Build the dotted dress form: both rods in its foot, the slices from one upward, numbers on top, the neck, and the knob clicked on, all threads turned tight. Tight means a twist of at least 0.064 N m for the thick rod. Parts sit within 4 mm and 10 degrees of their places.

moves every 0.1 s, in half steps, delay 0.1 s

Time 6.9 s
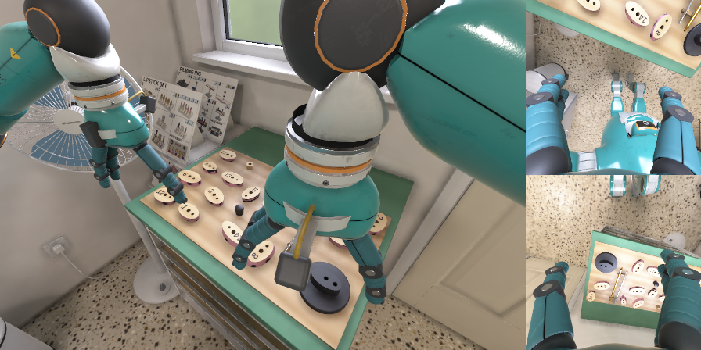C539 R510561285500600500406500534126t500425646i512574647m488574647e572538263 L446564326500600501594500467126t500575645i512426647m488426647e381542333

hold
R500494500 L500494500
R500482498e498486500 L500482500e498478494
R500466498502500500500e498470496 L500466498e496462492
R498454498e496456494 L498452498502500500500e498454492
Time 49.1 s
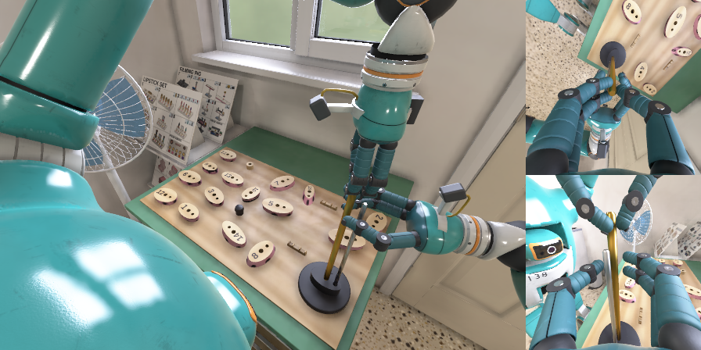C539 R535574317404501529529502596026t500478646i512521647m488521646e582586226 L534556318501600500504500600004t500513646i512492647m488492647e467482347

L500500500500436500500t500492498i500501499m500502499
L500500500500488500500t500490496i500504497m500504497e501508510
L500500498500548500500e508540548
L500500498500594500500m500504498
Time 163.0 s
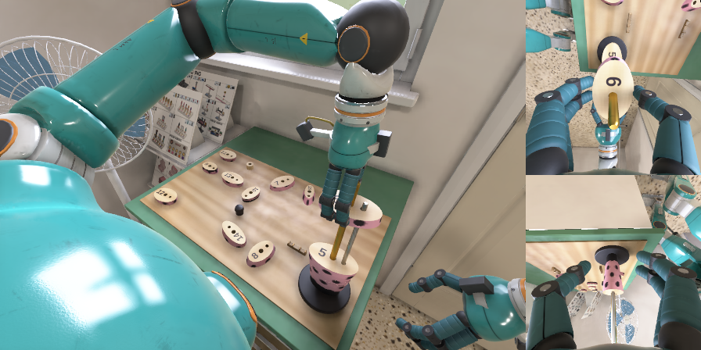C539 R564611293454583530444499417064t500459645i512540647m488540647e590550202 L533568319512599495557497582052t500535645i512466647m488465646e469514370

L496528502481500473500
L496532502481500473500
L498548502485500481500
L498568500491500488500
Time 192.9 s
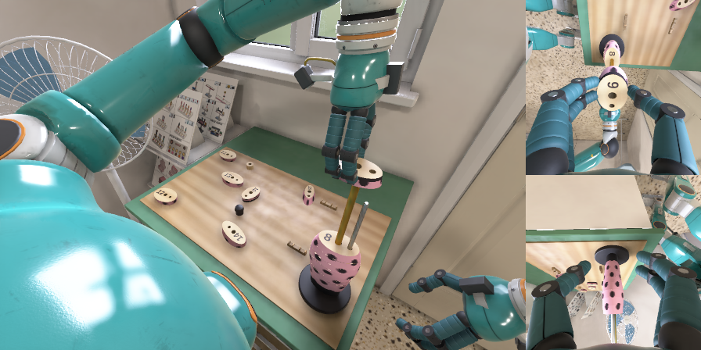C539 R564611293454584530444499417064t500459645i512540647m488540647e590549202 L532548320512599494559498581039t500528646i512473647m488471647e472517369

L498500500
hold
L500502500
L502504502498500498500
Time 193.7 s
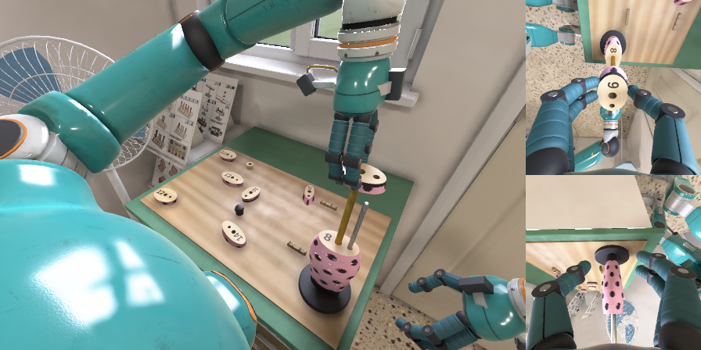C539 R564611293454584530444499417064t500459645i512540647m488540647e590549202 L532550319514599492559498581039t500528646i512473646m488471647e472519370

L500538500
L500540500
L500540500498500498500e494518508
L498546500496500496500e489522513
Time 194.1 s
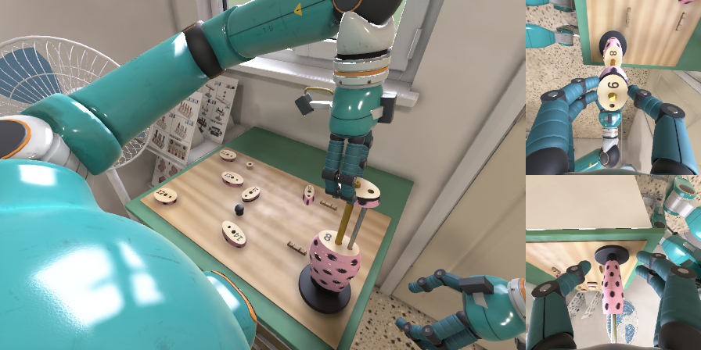C539 R564611293454584530444499417064t500459645i512540647m488540647e590549202 L532558319514599492559498581039t500528646i512473646m488471647e472523371

L498552500494500492500
L498552502487500483500
L496550504483500475500
L496554504483500477500
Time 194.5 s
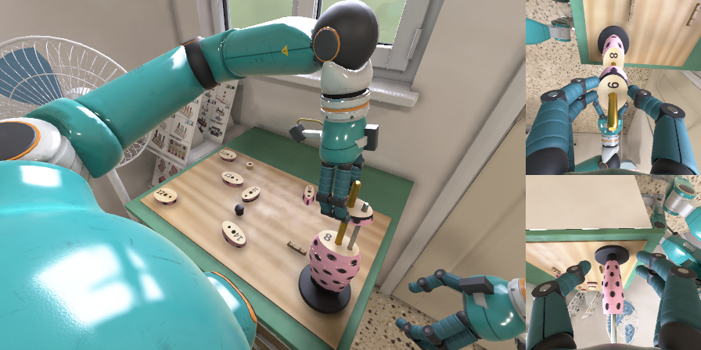C539 R564611293454583530444499417064t500459645i512540647m488540647e590550201 L532569319521597487558499581039t500528646i512473646m488471647e467531376

L498564502485500481500
L498574500491500488500
L500572500t500493498i500505499m500506499
L500550500t500498500i500502500m500502500
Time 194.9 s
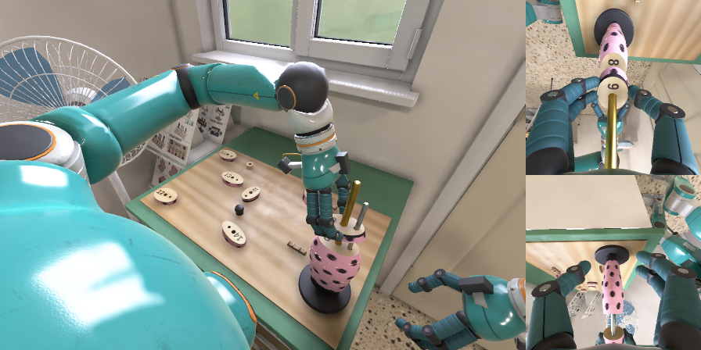C539 R564611293454584530444499417064t500459645i512540647m488540647e590550201 L532582320534591478558498581039t500528646i512474646m488471647e457544381

L500526500t500501500i500499500m500499500
Lt500502500i500498500m500498500
Lt500502500i500497500m500497500
Lt500503500i500496500m500496500
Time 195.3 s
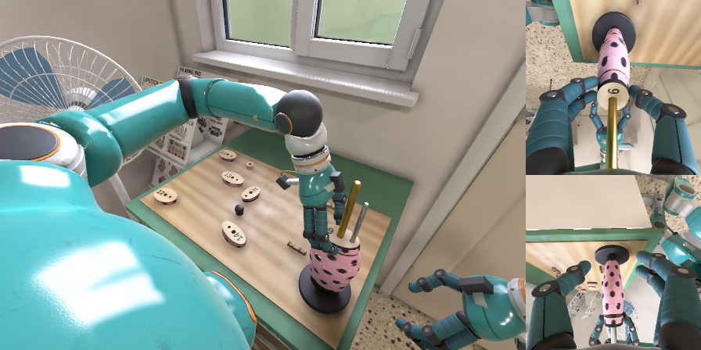C539 R564611293454584530444499417064t500459645i512540647m488540647e590550201 L532590320534591478558498581043t500531646i512472646m488469647e457548381

Lt500507500i500493500m500495500
L500500500t500506499
hold
L498500502t500501500
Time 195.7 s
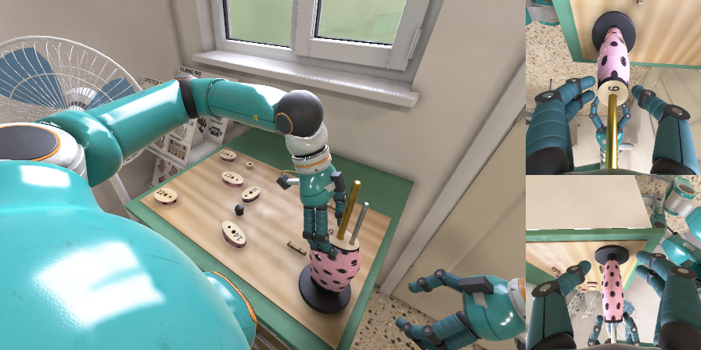C539 R564611293454584530444499417064t500459645i512540647m488540647e590550201 L532590320534591478558498581054t500536646i512466646m488465647e457548381

L487500511
L471498521500502500500t500501500i500498500
L448502543502512500500
L433510565504524502500
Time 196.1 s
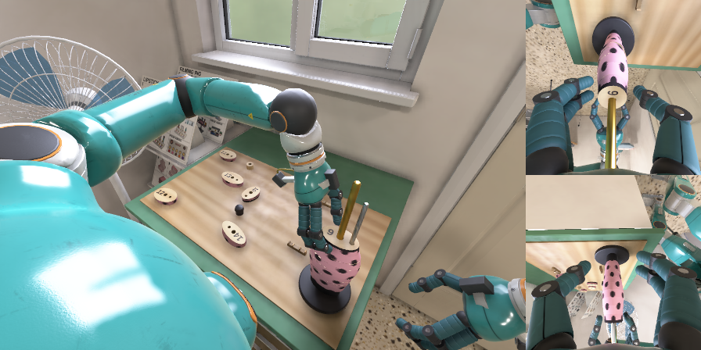C539 R564611293454583530444499417064t500459645i512540647m488540647e590550201 L529589322534591477559498581056t500538646i512464646m488464647e453548383

L436526581508540502500
L447540591510556501500
L455552596512566501500e440504503
L459556596514568501500
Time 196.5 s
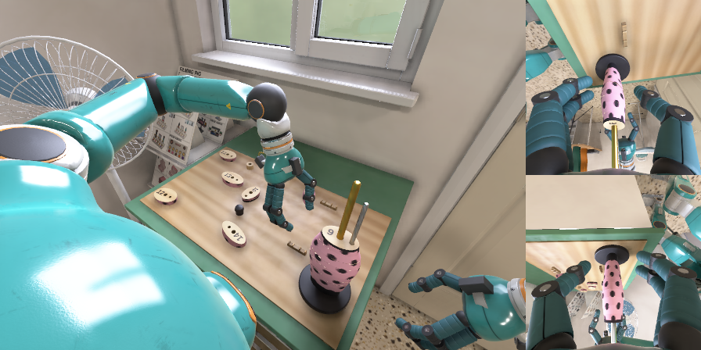C539 R564611293454583530444499417064t500459645i512540647m488540647e590550201 L515595339526593474580495560058t500538645i512463646m488464647e433548386

L459558598514570501500
L459560598514570501500
L459560598514570501500
L459558596514570501500
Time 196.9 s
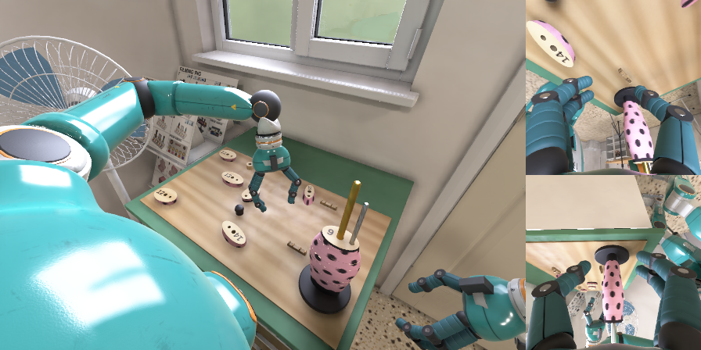C539 R564611293454584530444499417064t500459645i512540647m488540647e590550201 L506607361510596473599493512058t500538645i512463646m488464647e426551386

L459558594514570501500
L461556594516570501500
L461552594514568501500
L462544588512562501500
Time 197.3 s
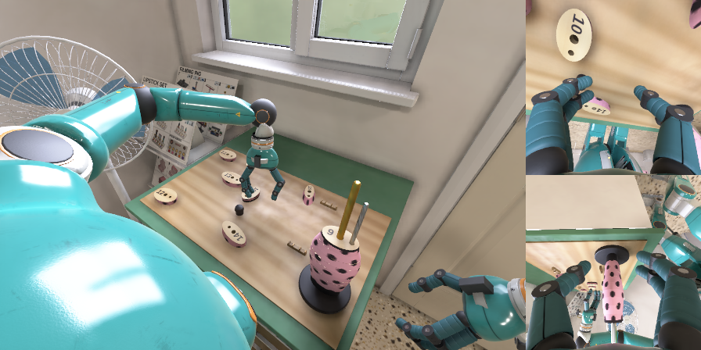C539 R564611293454584530444499417064t500459645i512540647m488540647e590550202 L496620382497598481592496461058t500538645i512463646m488464647e424554386

L471532566510546501500
L480518541508528500500
L491508518504514500500
hold
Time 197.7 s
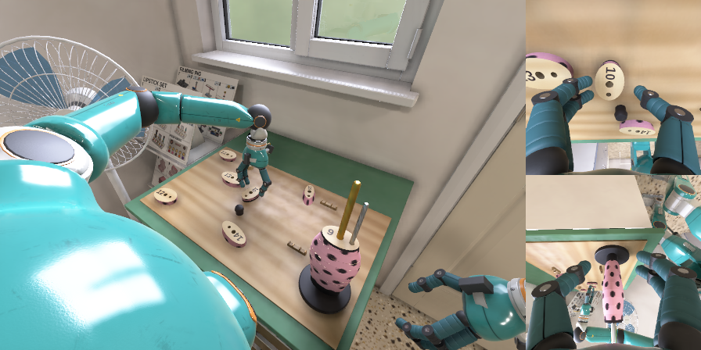C539 R564611293454584530444499417064t500459645i512540647m488540647e590550202 L489627397490599490573500431058t500538645i512463646m488464647e424555385

L502500500
hold
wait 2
L500504500
L500510500
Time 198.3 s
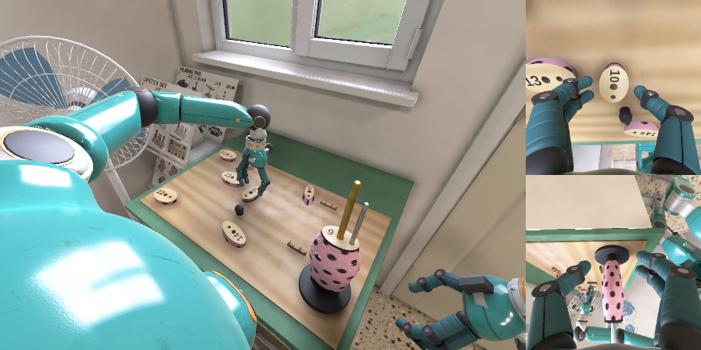C539 R564611293454584530444499417064t500459645i512540647m488540647e590550202 L489628397490599491571501430058t500538645i512463646m488464647e424555385

L500518500
L502522500t500496500i500504500m500503499
L502518500502500498500t500497500i500502500
L500512500t500494499i500505500m500505499
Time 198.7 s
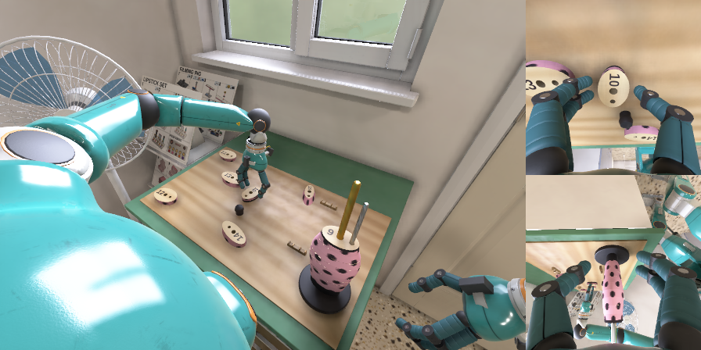C539 R564611293454584530444499417064t500459645i512540647m488540647e590550202 L489631397490599491571501430057t500538645i512464646m488464647e425557385

L500506500500500500500t500499500i500501500m500501500
Lt500496500i500504500m500503500
Lt500500501i500501500m500499500
Lt500497500i500503500m500503500
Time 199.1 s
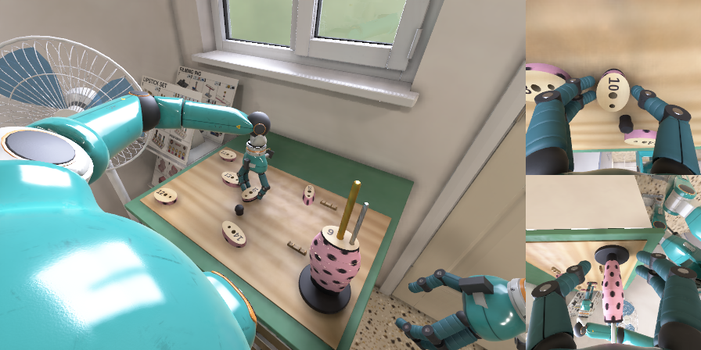C539 R564611293454584530444499417064t500459645i512540647m488540647e590550202 L489633398490599491571501430048t500533645i512468646m488468646e425558385

Lt500495500i500505500m500504500
hold
Lt500501500i500505500m500499500
Lt500501500i500505500
Lt500498500i500501500m500501500
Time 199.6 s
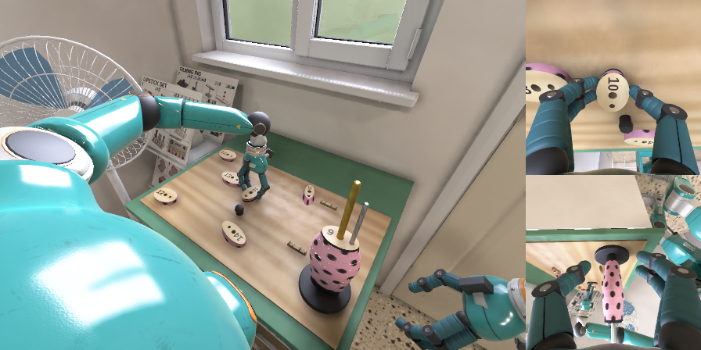C539 R564611293454584530444499417064t500459645i512540647m488540647e590550202 L489633398490599491571501430043t500531646i512472646m488469646e425558385

Lt500493499i500501500m500504500
Lt500489498i500503499m500507499
Li500505499
L500498500t500491498i500507499m500508499
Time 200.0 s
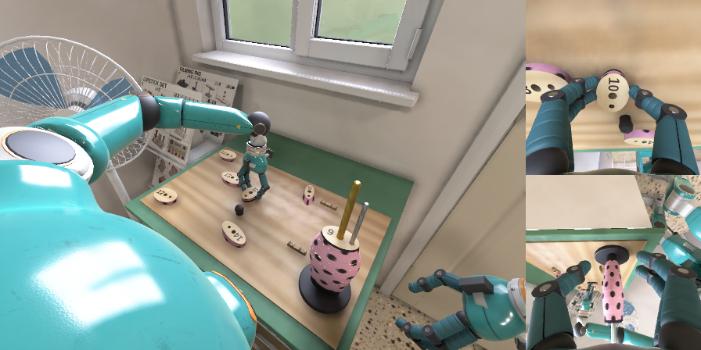C539 R564611293454584530444499417064t500459645i512540647m488540647e590550202 L489633398490599491571501430041t500529645i512473647m488469647e425558385

L502484496500498500500t500491498
L505466490500492500500
L515442473500480500500i500506498e498468504
L524420457500468500500
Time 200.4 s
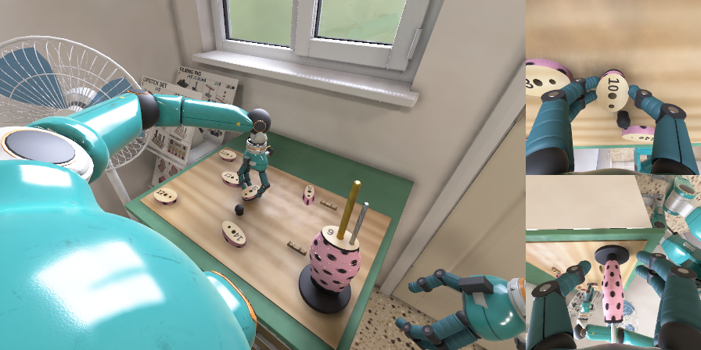C539 R564611293454584530444499417064t500459645i512540647m488540647e590550202 L490629396491599491573501432040t500529646i512473647m488469647e424556385

L533408440500458500500
L536404430498450500500
L538404428498448500500
L538404428498448500500
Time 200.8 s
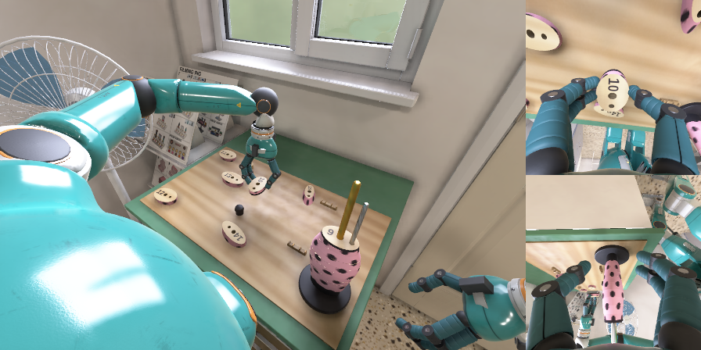C539 R564611293454583530444499417064t500459645i512540647m488540647e590550202 L498607382495599488592500461040t500529646i512473646m488469647e427546386

L538406428498448500500
L538406428500448500500
L538406428498448500500
L540404428498446500500
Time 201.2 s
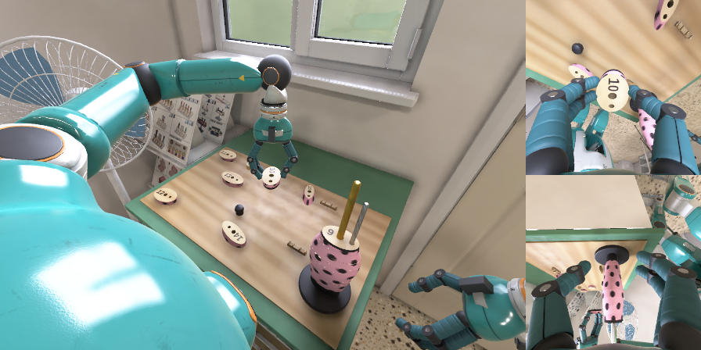C539 R564611293454584530444499417064t500459645i512540647m488540647e590550202 L505589368500599488600499494040t500529646i512473646m488469647e432541386

L538406428498448502500e556450489
L538408428498448500500
L538406428500448500500
L538408428500448500500
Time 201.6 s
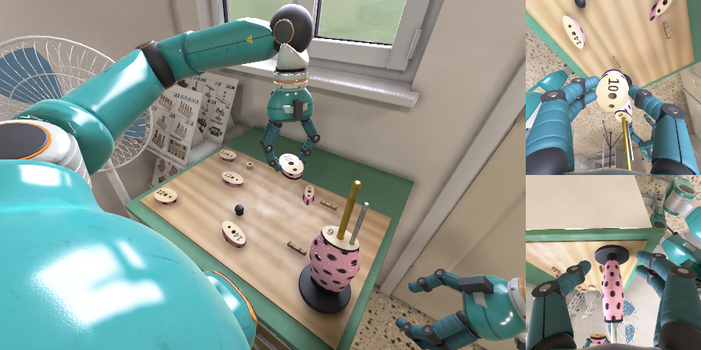C539 R564611293454584530444499417064t500459645i512540647m488540647e590549202 L514568352506599488594499534040t500529646i512473646m488469647e444531384

L542416424498448500500
L544432418498448500500
L548460411498450500500
L546488414498458500500
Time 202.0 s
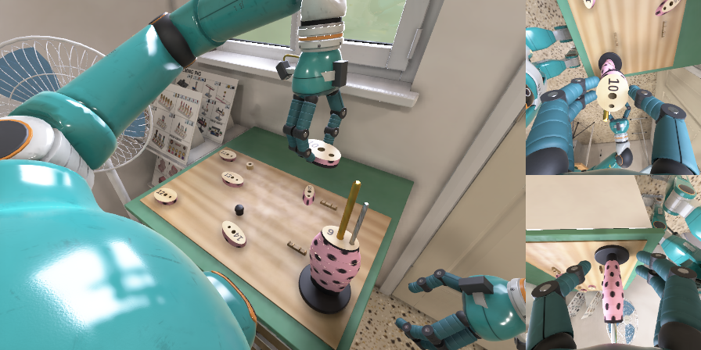C539 R564611293454584530444499417064t500459645i512540647m488540647e590550202 L523550335510599491574499567040t500529646i512473646m488469647e458518377

L537500432500470500500
L524504455500482498500
L513504479
L504500496
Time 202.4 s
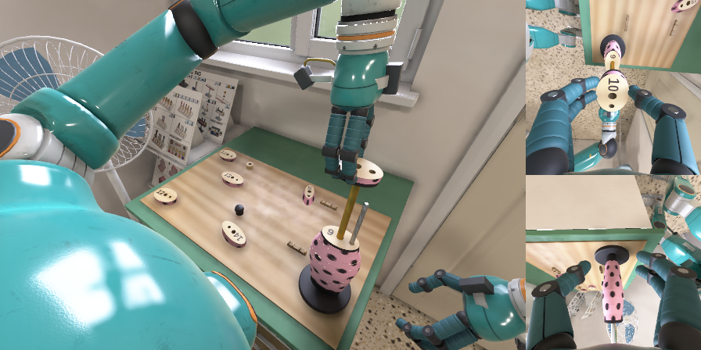C539 R564611293454584530444499417064t500459645i512540647m488540647e590550202 L532549319512599493556499583040t500529646i512473646m488469647e470514369

hold
L500500500
hold
L500504500
L500506500498502498500
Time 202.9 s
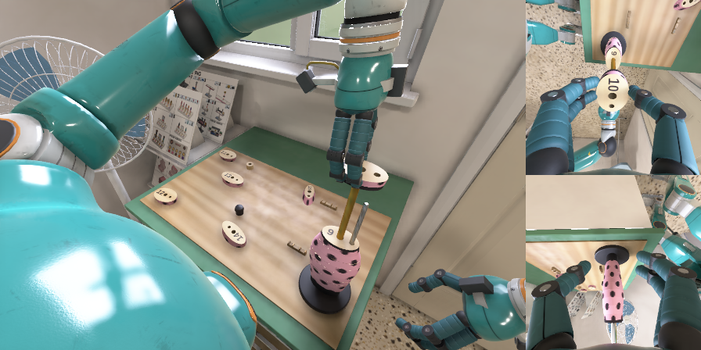C539 R564611293454583530444499417064t500459645i512540647m488540647e590550202 L532549319513599493556499583040t500529646i512473646m488469647e470514369

L500512500
L500514500
L500514500
L500510500
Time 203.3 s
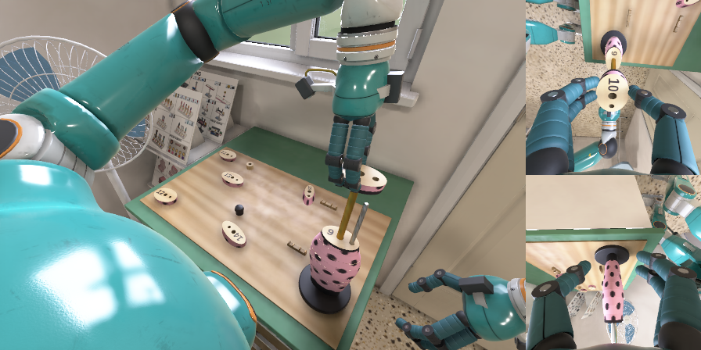C539 R564611293454584530444499417064t500459645i512540647m488540647e590549202 L532551319514599492556499583040t500529646i512473646m488469647e470516370

hold
L500502502
hold
L500500500
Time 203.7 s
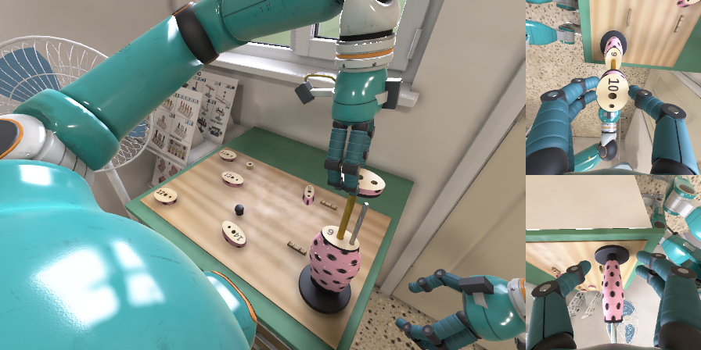C539 R564611293454584530444499417064t500459645i512540647m488540647e590549202 L532552319514599492556499583040t500529646i512473646m488469647e470516370

L500500500
L500510500
L500522500
L500532500
L500540500
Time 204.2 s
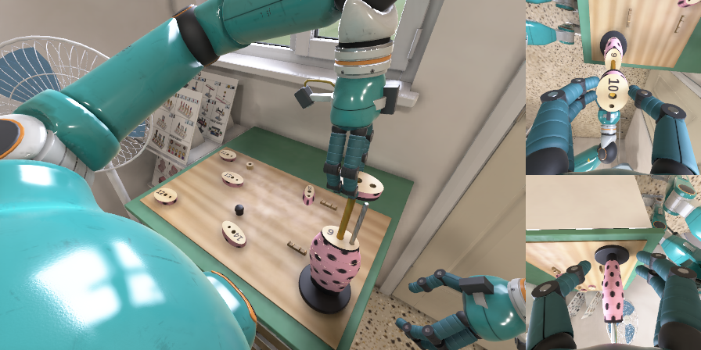C539 R564611293454584530444499417064t500459645i512540647m488540647e590549202 L532555319514599492556499583040t500529646i512473646m488469647e470517371

L500546500498502498500
L500546500496502494500
L498548502491500486500e469530526
L496550502485498479500
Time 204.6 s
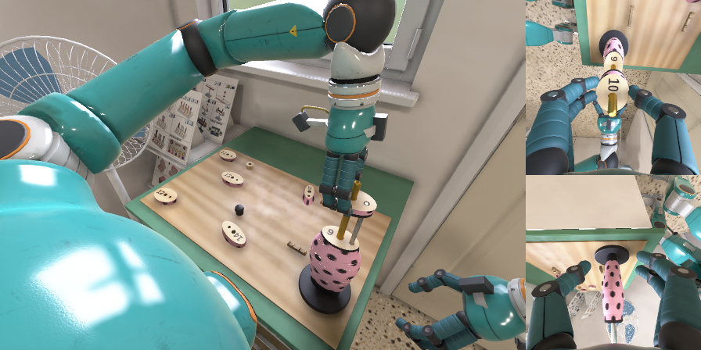C539 R564611293454583530444499417064t500459645i512540647m488540647e590550202 L532564319515598490557499582040t500529646i512473646m488469647e469523373

L496550502483500475500
L496552502483500477500
L498558500489500485500i500505499m500509498
L500560500t500493498i500504499m500507498
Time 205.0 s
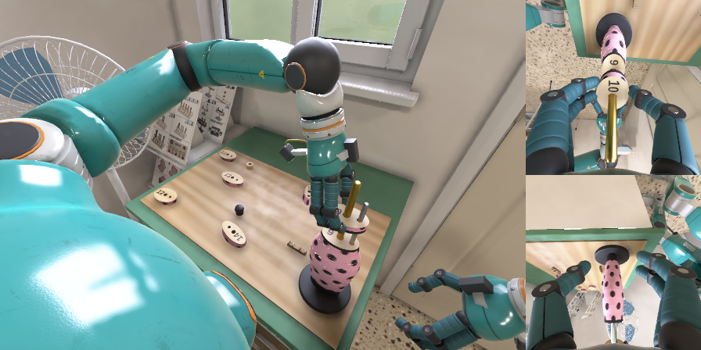C539 R564611293454583530444499417064t500459645i512540647m488540647e590550202 L532576320532593480556499583040t500529646i512474646m488469647e458533380

L500544500t500498500i500501500m500502500
L500522500t500501500i500499500m500499500
L500508500t500502500i500498500m500498500
Lt500503500i500496500m500497500
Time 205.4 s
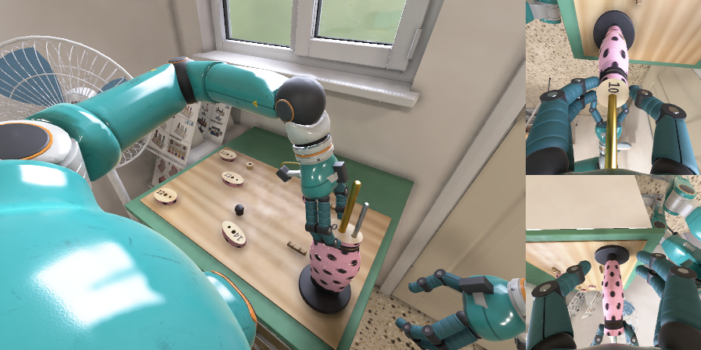C539 R564611293454584530444499417064t500459645i512540647m488540647e590550202 L532585320534592478556499583042t500530646i512473646m488469647e456539381

Lt500504500i500495500m500496500
Lt500506500i500493500m500496500
L500500500
Lm500499500
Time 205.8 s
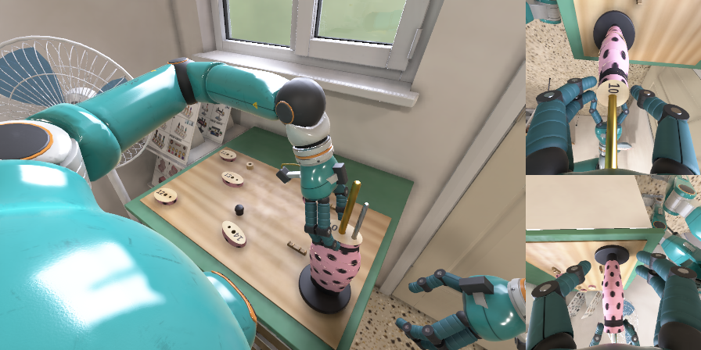C539 R564611293454584530444499417064t500459645i512540647m488540647e590550202 L532585320534592478556499583051t500534646i512468646m488465647e456539381

L498500502
L487500511
L469498524t500504500i500495501m500496500
L444500547t500505500i500494501m500495500
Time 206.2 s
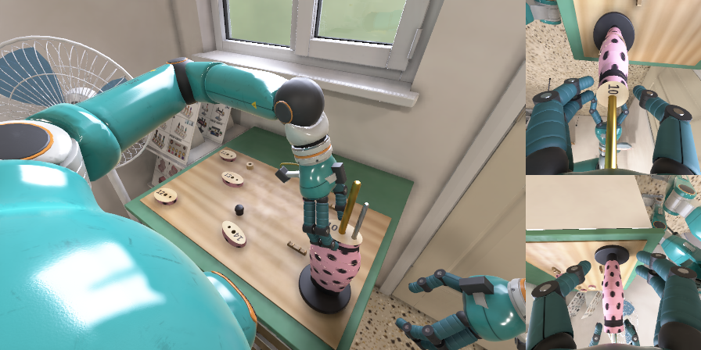C539 R564611293454583530444499417064t500459645i512540647m488540647e590550202 L531585321534592479556498583055t500537646i512465646m488464647e455539382

L427504570502500504500i500495500
L430516588504502508500
L441526597507502510500e410492507
L447534605507502512500e416492502
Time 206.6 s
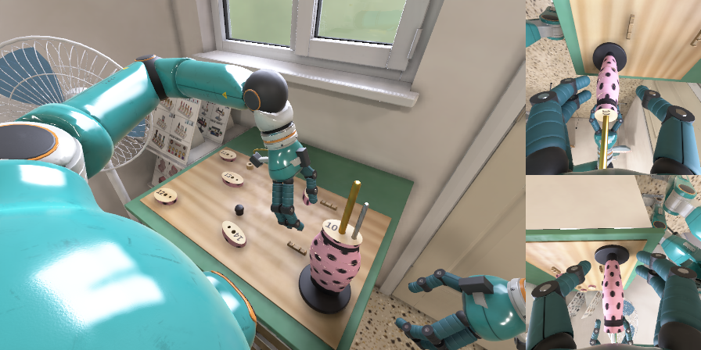C539 R564611293454583530444499417064t500459645i512540647m488540647e590550202 L517587335532593480557498582065t500542646i512459647m488460647e436539386

L449536609509502512500e428494498
L450538611509500512500e438498495
L450540613509500512500e444500495
L450538611508502510500e452496492
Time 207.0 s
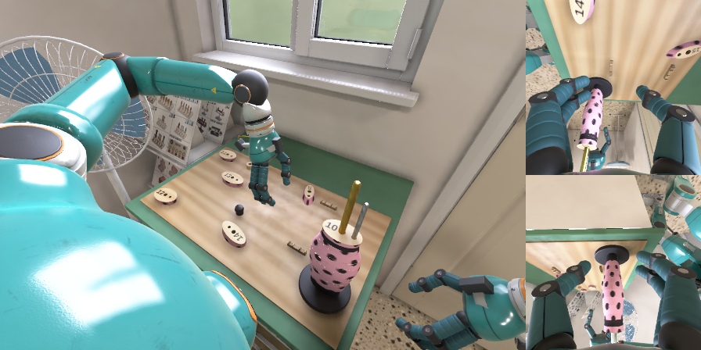C539 R564611293454583530444499417064t500459645i512540647m488540647e590549201 L505594359523596485558499582065t500542646i512459646m488459647e419538385

L450536611508502510500
L452536611508500510500
L449542609509500512500
L450536611509502512500
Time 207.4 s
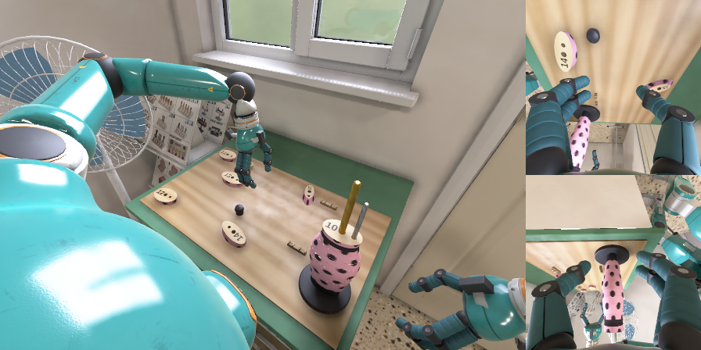C539 R564611293454584530444499417064t500459645i512540647m488540647e590549202 L494603383516598490559499581065t500542646i512459646m488459647e411538384

L451536609509502512500
L451538609511500511500
L450538611510500509500
L450538611508502510500
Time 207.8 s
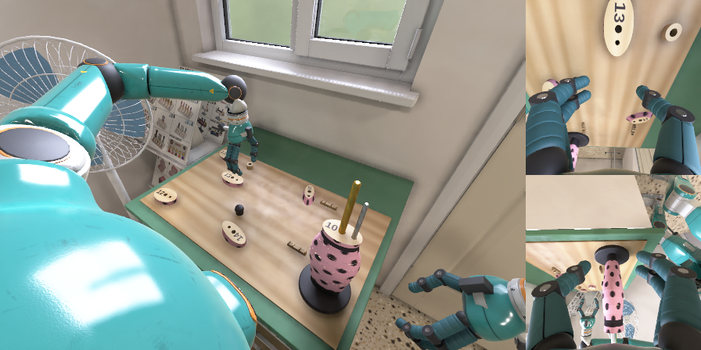C539 R564611293454584530444499417064t500459645i512540647m488540647e590549202 L481612410506600496560499580065t500542646i512459646m488459647e410541384

L451538609509502512500
L453538609511502511500
L453538609510500509500
L455536600508500510500
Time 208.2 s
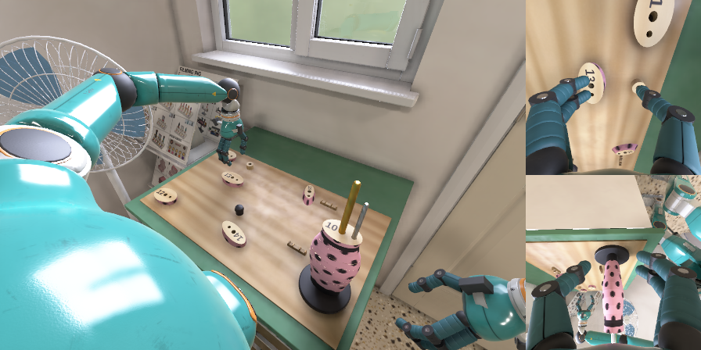C539 R564611293454584530444499417064t500459645i512540647m488540647e590549202 L471619432499600501561500580065t500542646i512459646m488459647e415546385

L461532590508502510500
L470526574508502508500
L481518551
L491510528504500502500
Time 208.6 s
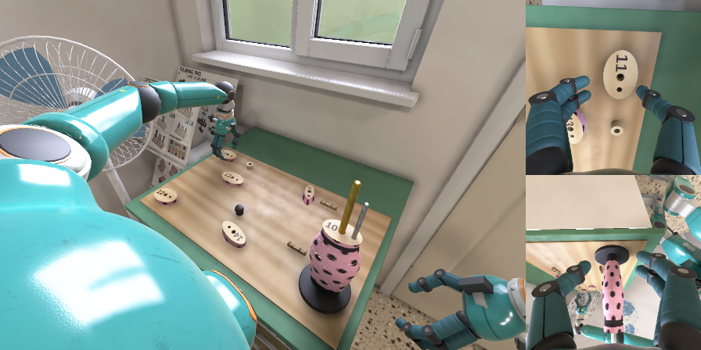C539 R564611293454584530444499417064t500459645i512540647m488540647e590549202 L461626451493600505561500579065t500542646i512459646m488459647e427553386

hold
hold
hold
L500510500
